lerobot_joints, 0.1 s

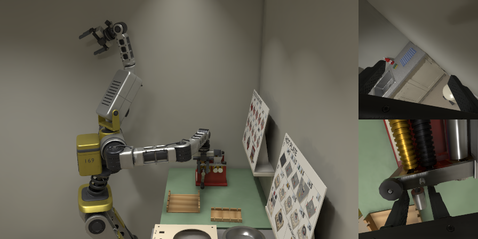R joints 94 14 -94 69 -85 88 -17, 522 -46 961, 0 0 -100, 96 -30 0, 33. L joints 150 -9 12 43 14 104 119, -21 277 1624, -78 46 -42, 59 31 -75, 110. Torso joints 408. Base. Camera -58 -1789 1806, 24 93 -29, 97 -25 -1
{"right_j1.pos": 93.7, "right_j2.pos": 13.6, "right_j3.pos": -94.5, "right_j4.pos": 69.3, "right_j5.pos": -85.2, "right_j6.pos": 87.9, "right_j7.pos": -17.3, "right_grip.pos": 30, "left_j1.pos": 150.0, "left_j2.pos": -9.1, "left_j3.pos": 11.6, "left_j4.pos": 42.8, "left_j5.pos": 14.3, "left_j6.pos": 104.0, "left_j7.pos": 119.5, "left_grip.pos": 100, "t1.pos": 407.6, "forward.pos": 0.0, "left.pos": 0.0, "turn_left.pos": 0.0}

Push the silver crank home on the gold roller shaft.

{"right_j1.pos": 93.7, "right_j2.pos": 13.8, "right_j3.pos": -94.4, "right_j4.pos": 69.6, "right_j5.pos": -85.2, "right_j6.pos": 87.8, "right_j7.pos": -17.2, "right_grip.pos": 30, "left_j1.pos": 150.0, "left_j2.pos": -9.0, "left_j3.pos": 11.6, "left_j4.pos": 42.8, "left_j5.pos": 14.3, "left_j6.pos": 104.0, "left_j7.pos": 119.5, "left_grip.pos": 100, "t1.pos": 407.6, "forward.pos": 0.0, "left.pos": 0.0, "turn_left.pos": 0.0}
